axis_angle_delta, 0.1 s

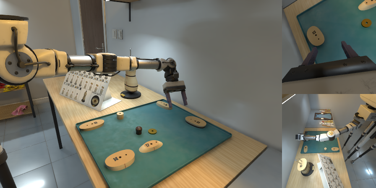R 887 -17 83, -18 -58 -79, -96 29 0, 79. Base. Camera 280 -532 447, 54 76 -37, 82 -57 2

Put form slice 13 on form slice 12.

position: 1.3 -2.2 -1.2; rotation: -0.28 0.03 0.96 14.6
base: 0.0 0.0 0.0
